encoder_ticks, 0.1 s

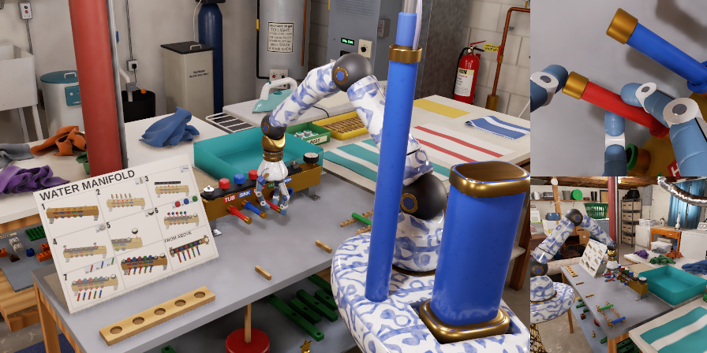R joints -28 37 2 97 -1 46 7, 482 247 74, -1 0 -100, 91 41 -1, 38, tips 0 -54 147, 13 3 149, -13 3 149. Torso joints 579. Base. Camera -983 645 856, 88 -23 -41, -24 -97 2
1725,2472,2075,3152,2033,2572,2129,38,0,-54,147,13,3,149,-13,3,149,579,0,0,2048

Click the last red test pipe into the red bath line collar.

1725,2480,2075,3138,2032,2577,2130,24,0,-53,147,-3,1,142,3,0,142,579,0,0,2048
